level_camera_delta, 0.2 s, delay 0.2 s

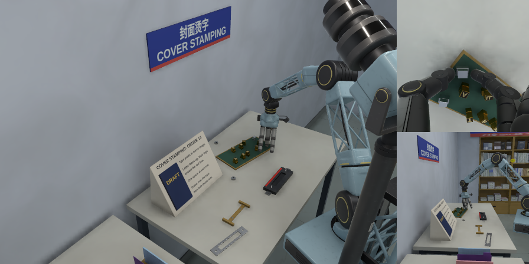R 363 1030 1528, -1 100 -8, -25 -8 -97, 28, tips 0 -27 176, 30 125 157, 0 25 178, -30 125 157. Base. Camera 1067, -1 53 85, 100 2 0

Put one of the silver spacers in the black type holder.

R500501500501500500496t500503500i500500500m500497500r500500500 B500500500
